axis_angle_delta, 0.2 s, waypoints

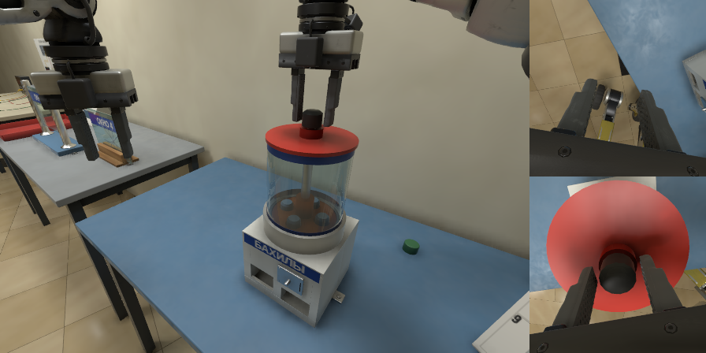R 531 -114 380, 0 0 -100, -61 -79 0, 45. L 519 221 332, 0 0 -100, 11 -99 0, 42. Base. Head -4 28. Camera 131 -6 482, 88 -6 -47, -7 -100 0

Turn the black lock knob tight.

right rotation: 0.00 0.00 1.00 26.0
left position: 0.0 0.0 0.0
base: 0.0 0.0 0.0
